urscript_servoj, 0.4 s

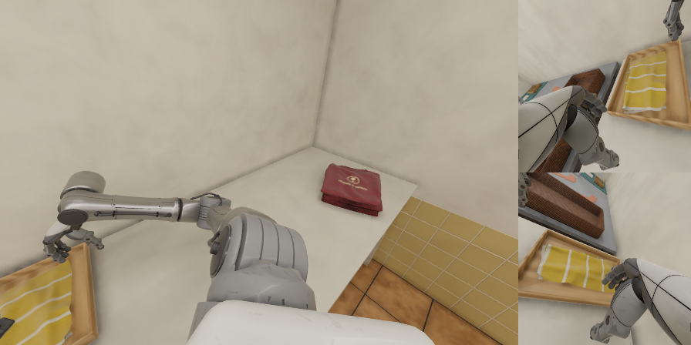R joints 28 51 -13 108 55 -83 9, 648 -376 153, -6 -5 -100, 91 40 -7, 79, tips 11 3 134, 25 98 135, 6 99 135, -11 99 131. L joints 90 26 -97 117 47 -85 121, 564 -83 152, 0 0 -100, -100 -5 0, 79, tips 11 -4 134, 24 -98 135, 6 -98 135, -11 -99 131. Torso joints 738. Base. Head -83 32. Camera 67 -92 659, 10 -84 -53, -99 -12 0
servoj([0.4963, 0.8855, -0.2344, 1.8862, 0.9635, -1.4473, 0.1506]) # right
rq_move(60) # right
set_thumb([0.011, 0.003, 0.134]) # right
set_index([0.025, 0.098, 0.135]) # right
set_middle([0.006, 0.099, 0.135]) # right
set_ring([-0.011, 0.099, 0.131]) # right
servoj([1.5794, 0.4500, -1.6874, 2.0337, 0.8276, -1.4784, 2.1058]) # left
rq_move(61) # left
set_thumb([0.011, -0.004, 0.134]) # left
set_index([0.024, -0.098, 0.135]) # left
set_middle([0.006, -0.098, 0.135]) # left
set_ring([-0.011, -0.099, 0.131]) # left
set_torso([0.738])
set_base([0.000, 0.000, 0.0000])
set_head([-1.4482, 0.5515])

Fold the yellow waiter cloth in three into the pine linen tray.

halt
